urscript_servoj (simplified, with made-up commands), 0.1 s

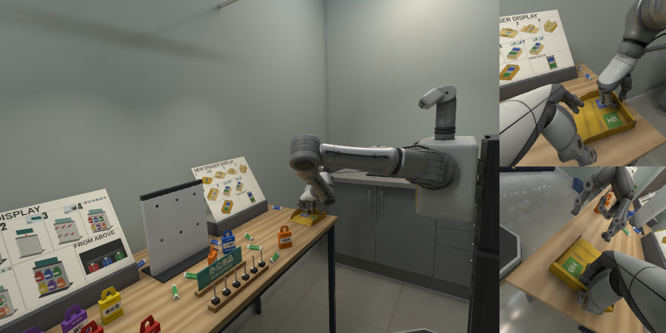R joints 69 43 -70 96 90 -63 -25, 643 -82 22, -1 -20 -98, 4 98 -20, 2, tips 18 45 131, 25 63 133, 6 62 132, -11 44 64. L joints 94 56 -118 127 16 -43 140, 579 51 83, -2 -42 -91, -100 4 0, 83, tips 11 -5 134, 25 -108 136, 7 -99 135, -11 -43 71. Torso joints 706. Base. Camera 5 1235 553, 62 -76 -17, -78 -62 -7
right: servoj([1.2105, 0.7564, -1.2283, 1.6733, 1.5723, -1.0957, -0.4430])
right: rq_move(250)
right: set_thumb([0.018, 0.045, 0.131])
right: set_index([0.025, 0.063, 0.133])
right: set_middle([0.006, 0.062, 0.132])
right: set_ring([-0.011, 0.044, 0.064])
left: servoj([1.6326, 0.9850, -2.0614, 2.2177, 0.2708, -0.7429, 2.4397])
left: rq_move(52)
left: set_thumb([0.011, -0.005, 0.134])
left: set_index([0.025, -0.108, 0.136])
left: set_middle([0.007, -0.099, 0.135])
left: set_ring([-0.011, -0.043, 0.071])
set_torso([0.706])
set_base([0.000, 0.000, 0.0000])

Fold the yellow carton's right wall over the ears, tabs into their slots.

right: servoj([1.2125, 0.7568, -1.2277, 1.6735, 1.5741, -1.0980, -0.4423])
right: rq_move(255)
right: set_thumb([0.016, 0.059, 0.126])
right: set_index([0.024, 0.053, 0.130])
right: set_middle([0.006, 0.054, 0.129])
right: set_ring([-0.011, 0.045, 0.061])
left: servoj([1.6335, 0.9743, -2.0651, 2.2458, 0.2583, -0.7760, 2.4608])
left: rq_move(64)
left: set_thumb([0.012, -0.010, 0.134])
left: set_index([0.025, -0.112, 0.134])
left: set_middle([0.007, -0.094, 0.135])
set_torso([0.704])
